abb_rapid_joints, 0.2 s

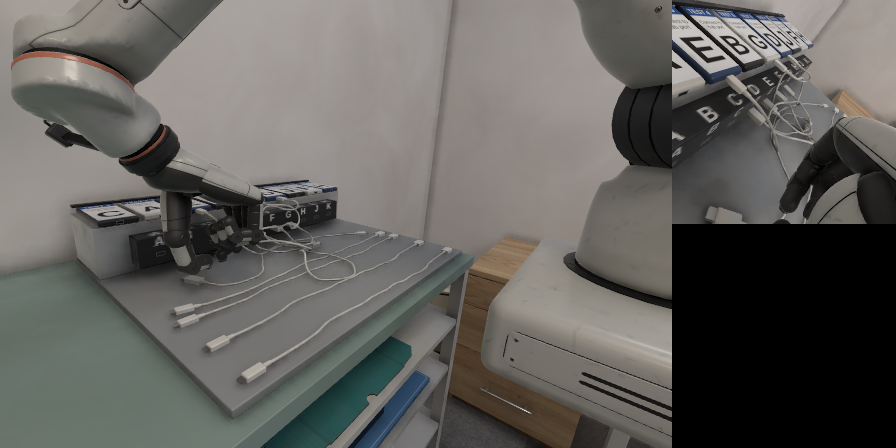R joints -41 41 90 -63 92 111, 556 246 48, 0 -9 -100, 17 -98 9, 0, tips 25 50 153, 26 82 155, 9 62 103, -14 57 92, -31 56 83. Torso joints 507. Base. Camera 123 486 254, 62 -74 -27, -76 -65 5
MoveAbsJ [-41.2,41.5,89.5,-63.1,92.5,110.6], vmax, fine, tool0;
g_MoveTo 0.2;
Set_thumb [24.9,50.1,153.1];
Set_index [25.8,81.7,155.2];
Set_middle [9.2,61.6,103.3];
Set_ring [-14.0,57.4,92.3];
Set_little [-30.5,55.9,83.1];
Set_torso [507.4];
Set_base [0.0,0.0,0.0];

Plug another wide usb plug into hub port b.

MoveAbsJ [-41.4,41.6,89.7,-63.5,92.1,110.3], vmax, fine, tool0;
g_MoveTo 2.9;
Set_thumb [24.5,48.0,154.8];
Set_index [25.2,84.2,156.2];
Set_middle [9.1,61.7,106.0];
Set_ring [-14.1,57.1,94.2];
Set_little [-30.4,55.8,85.1];
Set_base [-0.1,0.0,0.0];
